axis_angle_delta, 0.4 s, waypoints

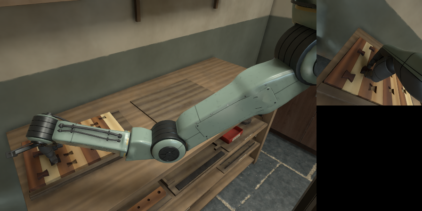R 682 432 63, 4 -1 -100, 95 -31 4, 1, tips 20 43 149, 22 71 150, 8 54 78, -13 51 69. Base. Camera 38 557 649, 56 -61 -56, -74 -67 0

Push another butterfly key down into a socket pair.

position: 0.0 -0.1 -0.6; rotation: -0.20 -0.79 0.59 0.9; gripper: 0.0; thumb: 0.2 0.6 -0.2; index: 0.0 -0.5 -0.1; middle: 0.0 -0.1 0.1; ring: 0.0 0.0 0.0
base: 0.1 0.0 0.0
